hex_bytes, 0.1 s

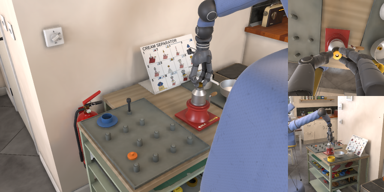R 255 630 1189, -1 100 0, 77 0 63, 14, tips 0 -19 176, 15 17 177, -15 20 177. Base. Camera 849, -1 51 86, 100 3 0

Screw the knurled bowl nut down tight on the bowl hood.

8087FD8057FF801A60FFF800800800800800800800800800800800800
